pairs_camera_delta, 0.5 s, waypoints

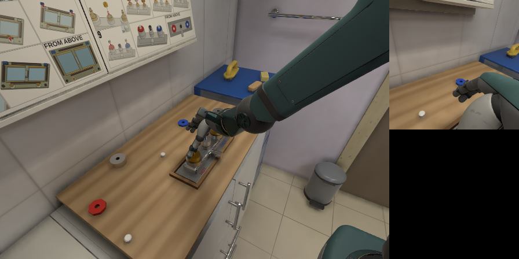R -11 30 576, -56 66 50, 0 -61 80, 96, tips 16 -10 124, 23 103 125, 7 104 125. Base. Camera 553, -2 -80 -61

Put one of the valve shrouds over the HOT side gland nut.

position x=-57 y=+6 z=+24 rotation rx=+1.2 ry=-3.5 rz=-13.9 grip=-30 thumb thumb_x=+0 thumb_y=+17 thumb_z=+0 index index_x=+0 index_y=-16 index_z=+1 middle middle_x=+0 middle_y=-15 middle_z=+0 | base forward=+0 left=+0 turn_left=+0.0
